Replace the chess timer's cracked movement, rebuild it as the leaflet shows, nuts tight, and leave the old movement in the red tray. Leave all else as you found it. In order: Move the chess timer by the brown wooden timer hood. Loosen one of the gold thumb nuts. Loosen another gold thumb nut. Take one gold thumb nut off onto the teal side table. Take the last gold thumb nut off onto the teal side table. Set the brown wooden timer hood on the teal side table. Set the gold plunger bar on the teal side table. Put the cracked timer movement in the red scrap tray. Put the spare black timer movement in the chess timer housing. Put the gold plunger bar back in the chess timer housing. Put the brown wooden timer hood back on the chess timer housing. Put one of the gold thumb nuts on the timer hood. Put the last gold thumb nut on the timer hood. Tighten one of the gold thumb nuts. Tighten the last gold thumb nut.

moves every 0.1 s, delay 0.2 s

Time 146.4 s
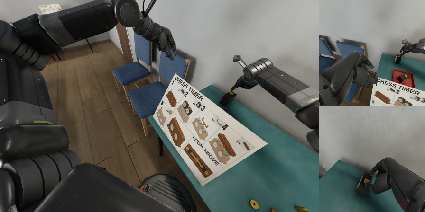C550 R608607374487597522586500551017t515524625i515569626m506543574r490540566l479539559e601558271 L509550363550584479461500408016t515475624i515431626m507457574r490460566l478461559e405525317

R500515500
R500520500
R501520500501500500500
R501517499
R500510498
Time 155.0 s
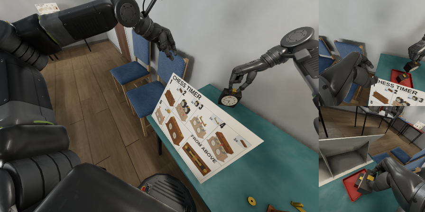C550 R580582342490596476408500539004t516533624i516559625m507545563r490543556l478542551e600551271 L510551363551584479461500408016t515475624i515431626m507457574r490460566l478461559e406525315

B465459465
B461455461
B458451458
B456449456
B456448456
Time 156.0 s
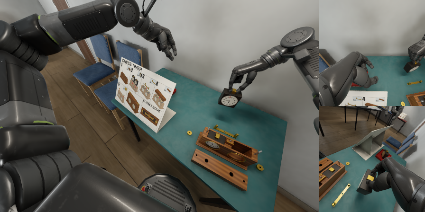C550 R580582342489597476408499539004t516533624i516559625m507545563r490543556l478542551e598551273 L509550363550584479461500408016t515475624i515431626m507457574r490460566l478461559e404525317

B470465470
B476471476
B482477481
B488485487
B495493494
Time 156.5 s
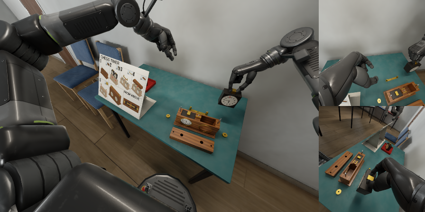C549 R580582343489597476408499539004t516533624i516559625m507545563r490543556l478542551e598552274 L509550364550584479461500408016t515475624i515431626m507457574r490460566l478461559e404525318

hold
hold
hold
hold
hold
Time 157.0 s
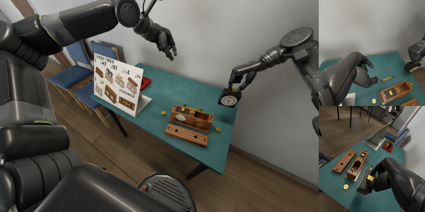C550 R580583343489597476408500539004t516533624i516559625m507545563r490543556l478542551e598551273 L509551364550584479462500408016t515475624i515431626m507457574r490460566l478461559e405525317

hold
hold
hold
hold
hold
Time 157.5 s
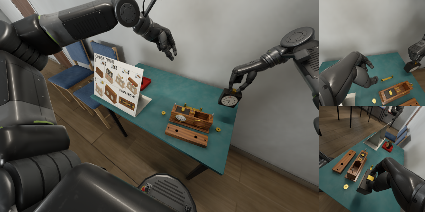C550 R580582342489597476408500539004t516533624i516559625m507545563r490543556l478542551e599552273 L509550363550584479461501408016t515475624i515431626m507457574r490460566l478461559e404525317

R499491497
R497483497
R495470497
R492459496
R491452495
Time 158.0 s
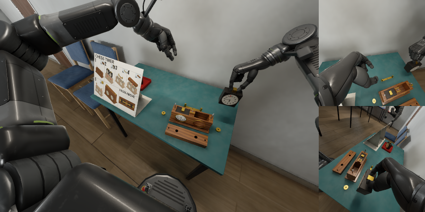C550 R580579342489597476408500539004t516533624i516559625m507545563r490543556l478542551e599550273 L509550363550584479461500408016t515475624i515431626m507457574r490460566l478461559e405525317

R490449494
R490448495501499500500
R488448494
R482453492
R474463489e497482497 Le502500501
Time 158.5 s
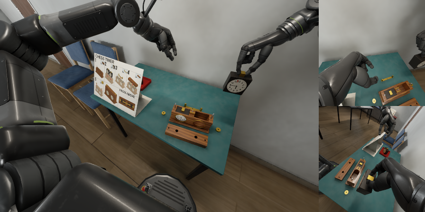C550 R575556341490597477408499539004t516533624i516559625m507545563r490543556l478542551e594538275 L509550363550584479461500408016t515475624i515431626m507457574r490460566l478461559e405525317

R466485486501499499500
R464509484
R473531487501499500500
R484544492
R490551495
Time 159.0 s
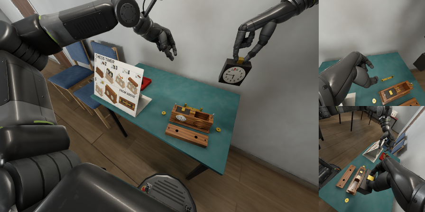C550 R561543335492597478407500537004t516533624i516559625m507545563r490543556l478542551e596534273 L509550363551584479461500408016t515475624i515431626m507457574r490460566l478461559e405525317

R491550495e513533492
R491550495e511531491
R492549495e508529492
R492546495e505529493
R493543496501500500500e504525494
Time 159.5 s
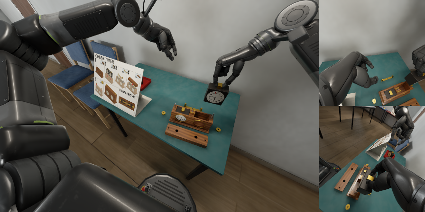C550 R554566333492597478407500537004t516533624i516559625m507545563r490543556l478542551e603551269 L509550363550584479461500408016t515475624i515431626m507457574r490460566l478461559e405525317

R494532497e502518495
R496520497e501511497
R498508498
hold
R501498499
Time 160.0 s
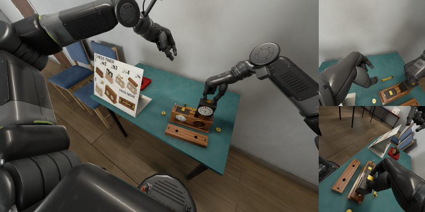C550 R550589331491597479407500537004t516533624i516559625m507545563r490543556l478542551e605563266 L509550363551584479461500408016t515475624i515431626m507457574r490460566l478461559e405525317

hold
hold
hold
hold
R501499499501499501500
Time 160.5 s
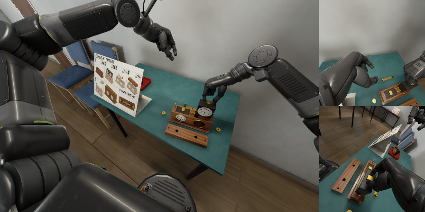C550 R550590331491597479407500537004t516533624i516559625m507545563r490543556l478542551e605563266 L509550363550584479461500408016t515475624i515431626m507457574r490460566l478461559e405525317

R501500500
R501501500500499501500
R501502499
R501503498
R501504499
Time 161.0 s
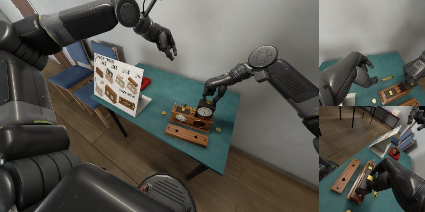C550 R550590332491597480407498536004t516533624i516559625m507545563r490543556l478542551e605564266 L509550363550584479461500408016t515475624i515431626m507457574r490460566l478461559e405525317

R500504499
R500504499
R500503499
R501503499
R500504498
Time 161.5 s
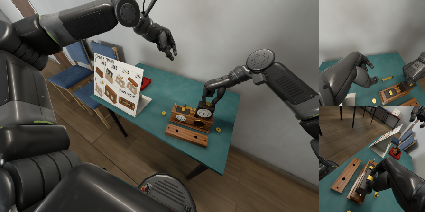C550 R550593332490597479406498535004t516533624i516559625m507545563r490543556l478542551e605565266 L509550363550584479461500408016t515475624i515431626m507457574r490460566l478461559e405525317

R500504498
R500503499
R501502499
hold
hold
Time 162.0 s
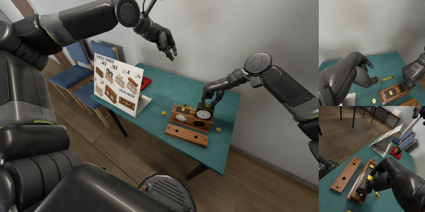C550 R550596332490597479406498535004t516533624i516559625m507545563r490543556l478542551e605567266 L509550363550584479461500408016t515475624i515431626m507457574r490460566l478461559e405525317

hold
hold
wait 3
R500504499
R500511499
R501518499
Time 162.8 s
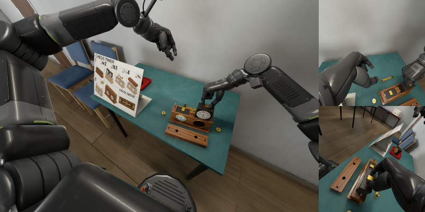C550 R550596332490597479406498535004t516533624i516559625m507545563r490543556l478542551e605567266 L509550363550584479461500408016t515475624i515431626m507457574r490460566l478461559e405525317

R501520499
R500522499
R500521499
R500521498
R501518498e500506498
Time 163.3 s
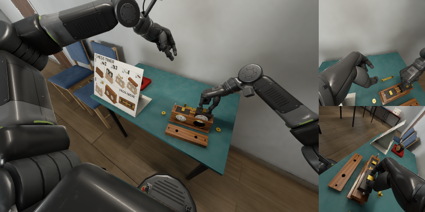C550 R550607332490597479406498535004t516533624i516559625m507545563r490543556l478542551e605572265 L509550363550584479461500408016t515475624i515431626m507457574r490460566l478461559e405525317

R500514499
R501507499
R500503499
hold
hold
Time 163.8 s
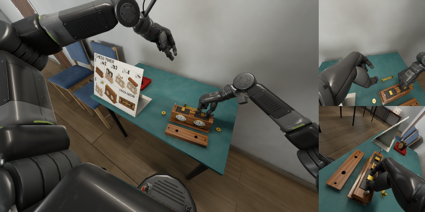C550 R550614332490597479406498535004t516533624i516559625m507545563r490543556l478542551e604575264 L509550363550584479461500408016t515475624i515431626m507457574r490460566l478461559e405525317

hold
Rt500509497i501491497
Rt499500500i500499500 L500498499
R501497499t500499500i500501500 L500497499
R501495499t501499500i500502500 L501497498
R500491499t501499500 L502500498
R500485498t500498500i499502500 L503504498
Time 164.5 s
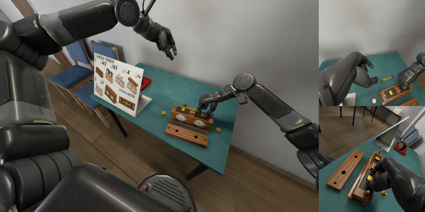C550 R550615332490597479406498535006t515532625i515560626m507545563r490543556l478542551e604575264 L509550363550584479461500408016t515475624i515431626m507457574r490460566l478461559e405525317

R501476499t499493500i499507500m500498503r500500503l501498502 L504509499
R502472501500501500500t499494500m500499503r500499504l500499503 L505513499
R502483504499507502500m500499507r500498507l501498506 L506518500
R503496506499513503500i500502500m500500505l500499504 L508522500
R505505506498517504500r500500503 L510524500
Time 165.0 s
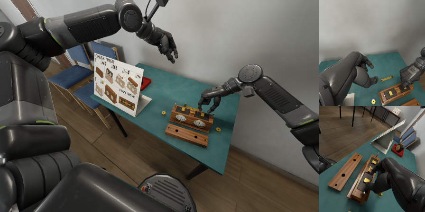C550 R551604333490597480407498537015t515525625i515567626m507544566r490542559l478541553e605572265 L511555363550584479461500408016t515475624i515431626m507457574r490460566l478461559e405526318

R506506507498518504500m500500502r500500502l500500502 L511526500e507503505
R506507508498518504500m500500502r500500502l501499502 L511527500e508505506
R505507509499517504500m500500502r500500502l500500502e506504491 L510527500e508506507
R506507509499518504500m499500502r500500502l500500501 L510528500500499500500
R506507508499518504500m499500502 L510527500
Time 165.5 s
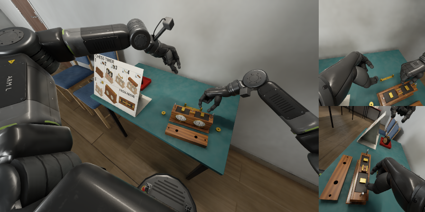C550 R552607336478596481421494561016t515525625i515569626m507543571r490541564l478539558e607574261 L516567364550584479461500408016t515475624i515431626m507457574r490460566l478461559e408529321

R505508507498517504500m500500502 L510528499
R505507508498517504500 L510528500
R504507508498518504500 L510527501
R504507508499518504500 L510526500
R505507507499517503500 L510527500e513508507
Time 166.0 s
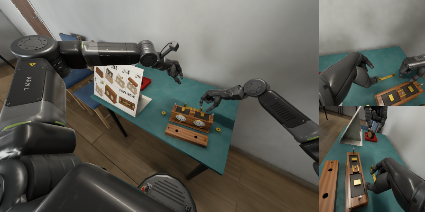C550 R555612342465593487447492585016t515525625i515569626m507543574r490541566l478539559e610577256 L521584365550584479462500408016t515475624i515431626m507457574r490460566l478461559e413534325

R505507507498517503500 L510527500
R505506508498517504500e503500495 L510527500
R505506508499518504500 L510527500500499500500
R505507508499518504500 L510528500
R504507508498518504500 L510527501
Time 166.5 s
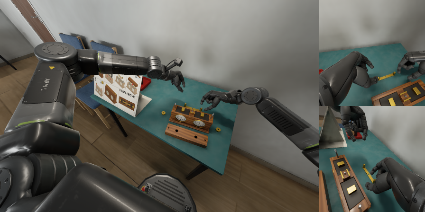C550 R557616347456590497477493597016t515525625i515569626m507543574r490541566l478539559e612579253 L527599366550584479462500408016t515475624i515431626m507457574r490460566l478461559e419539328

R504507508498517504500 L510527501
R503507507498517503500 L510526500
R503507507498518503500 L509525500e514515504
R504506508499518504500 L508522500e513513503
R504506507499517504500 L506520500
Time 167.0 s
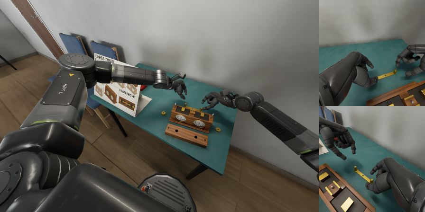C550 R559620352451587508510496599016t515525625i515569626m507543574r490541566l478539559e612580251 L532614366550584479463500407016t515475624i515431626m507457574r490460566l478461559e426548331

R503505507499515503500 L505515500
R502504505499511502500 L504510500
R502502503499508502500 L503506499
L501503499
hold
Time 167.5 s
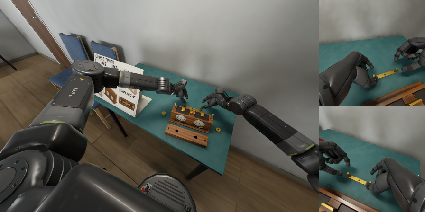C550 R561623357450584520535499594016t515525625i515569626m507543574r490541566l478539559e610584252 L535623367551584480463500407016t515475624i515431626m507457574r490460566l478461559e431555332

R499499499
hold
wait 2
R500505498500502500500t500501500i500499500 L500504500500501500500t500499500i500501500
R499511497500503500500 L500510500500502500500
R499517497e498506499 L500517500500502500500
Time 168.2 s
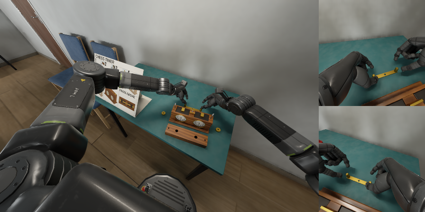C550 R561624357449584520537500593016t515525625i515569626m507543574r490541566l478539559e609585252 L535624367551584480463500407016t515475624i515431626m507457574r490460566l478461559e431556332

R499519498500502500500 L500519500
R500518498 L500518499500501500500
R499513498 L500512499
R501507499 L500507499
L500501499
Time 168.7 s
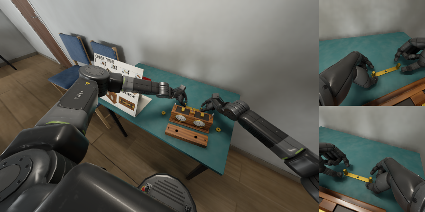C550 R560632356450584522541500591015t515526625i515568626m507543574r490541566l478539559e608589251 L536632367550584478460500408015t515474624i516432626m507457574r490460566l478461559e433560332

hold
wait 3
R499498500
hold
R499499499
hold
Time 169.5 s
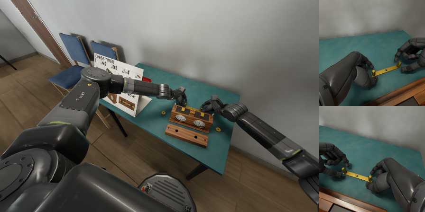C550 R561634356450584522541500591015t515526625i515568626m507543574r490541566l478539559e607590251 L536634367550584478460500408015t515474624i516432626m507457574r490460566l478461559e433562332

hold
Rt500504500i500496500 Lt500497500i500504500
Rt500506500i500494500 Lt500495500i500506500
Rt500506500i500494500 Li500506500
Rt500505500i501494500 Lt499496500i500506500
Rt500505500i501494500 Lt499496500i500506500
Rt500505500i501494500 Lt500496500i501506500
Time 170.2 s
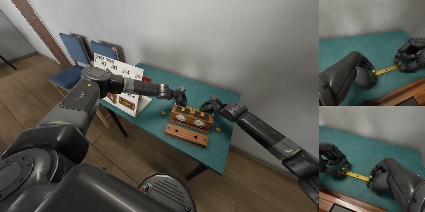C550 R560634356450584522541500591008t515531625i515563626m507543574r490541566l478539559e607590251 L536634367550584478460500408008t516470624i516437626m507457574r490460566l478461559e434562332

Rt499505500i500495500 Lt500495500i501507500
Rt500504498i501495498 Lt501497499i501505498
Rt501509497i502490496m500500498r500500498l501500499 Lt501492497i501510496m500500498r500500498l500500499
Rt501514495i502485494m500500497r500500497l501500497 Lt501487495i502514494m500500497r500500497l501500497
Rt501514495i502486495m500500497 Lt501485495m500500497r500500497
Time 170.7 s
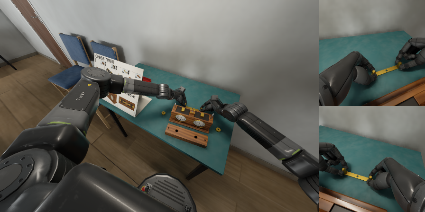C550 R561634356450584522541500591001t515535625i516559627m507543574r490541566l478539559e607590251 L536634367550584478460500408003t515467625i516443627m507457574r490460566l478461559e434562332

Rt501515495m500500497r500500497l501500497 Li502514495m500500497r500500497l501499497
Rm500500497r500500497 Lm500500497r500500497
Rt501514495i502486495m500500497l500501498 Lm500500497r500500497l501499498
Rm500500497r500500497l500500498 Lm500500497r500500497l500500498
hold
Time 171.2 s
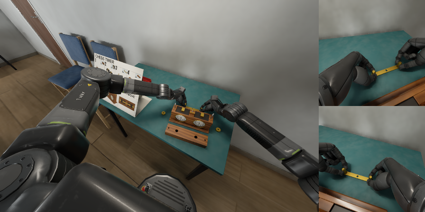C550 R560634356450584522541500591000t515536624i516558626m507543570r490541562l479539556e607590251 L536634367550584478460500408001t515466624i516444626m507456570r490460562l479461556e434562332

Rm500500497r500501497l500501498 Lm500500497r500499497l500500498
hold
Rm500500497r500501498l500501498 L499498500t502486496m500500497l500499498
hold
Lm500499498r499499499l500499499
Rm500501499r499501499l500501499
hold
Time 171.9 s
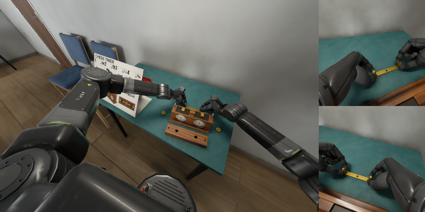C550 R560634356450584522541500591000t515536624i516558626m507544564r490542557l478541551e607590251 L536634367550584478460500408002t515466624i516444626m507456563r490459557l478459551e434561332

R500495499 L499495499r500498499l500499500
R500489499 L499489499e500490501
R500479497 L499480498e498484501
R499471494 L498471495e495481501
R496466487 L494466487e487481499
R491464477500499500500 L489464476500499500500e478483496
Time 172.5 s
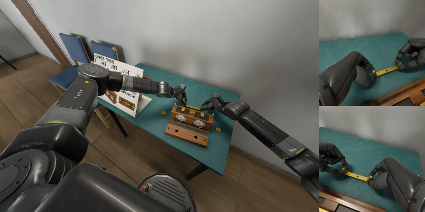C550 R560630356450584522541500591001t515536624i516558626m507545563r490542556l478542550e608588250 L535630367550584478460500408002t515466624i516444626m507455563r490457556l478458551e433558332

R488463470 L487462469
R488462468500498500500 L486462466500499500500
R488463468 L486462466500499500500
R488462468499498500500e512483492 L486463467
R489471471e510486493 L488471470500499501500
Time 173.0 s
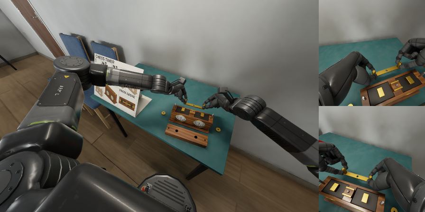C550 R555610343450584522539499592001t515536624i516558626m507545563r490542556l478542550e615582246 L530610354551584479461500408002t515466624i516444626m507455563r490457556l478458551e422550330

R491486477e506493493 L490486476
R494502485 L493501485
R498511493500499500500 L497511494499500500500
R500512498 L499512498
hold
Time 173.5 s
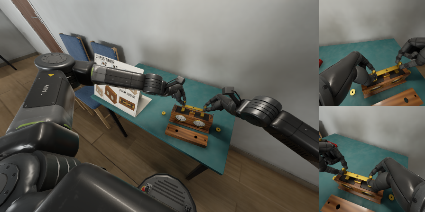C550 R551602332450584521538500592001t515536624i516558626m507545563r490542556l478542550e619578242 L525602342550584480463500407002t515466624i516444626m507455563r490457556l478458551e414546328

L499500499
hold
hold
R501500499500501500500 L500500500500501500500
R501501499500502500500 L501502501
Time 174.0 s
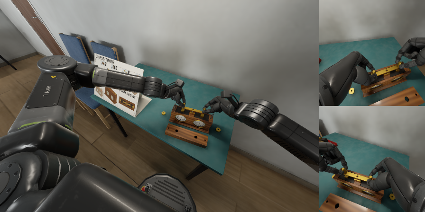C550 R550605332450584521537500593001t515536624i516558626m507545563r490542556l478542550e618580241 L525604342550584480463500407002t515466624i516444626m507455563r490457556l478458551e414548327

R500504499 L500504501500501500500
R500506499 L500506500e502500501
R500507499 L499507500
R501506499 L500506499
L499503499
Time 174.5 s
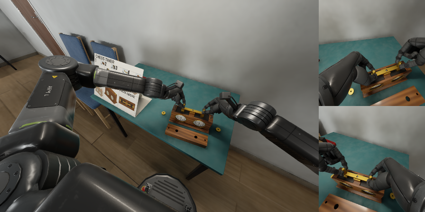C550 R551607332450584521539500592001t515536624i516558626m507545563r490542556l478542550e618580241 L525607342550584479461500408002t515466624i516444626m507455563r490457556l478458551e415548328

R500502498
hold
hold
R500499498 L499499499
R500496498 L499496499t500487496
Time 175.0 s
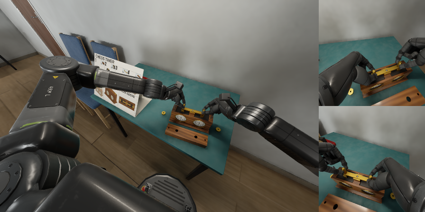C550 R551608332450584522539499592000t516536624i516558626m507545563r490542556l478542550e618581241 L525607343550584479461500408002t516466624i516443626m507455563r490457556l478458551e415548328

R500493499 L499493499
R500491499 L500492499
L499494499
hold
hold
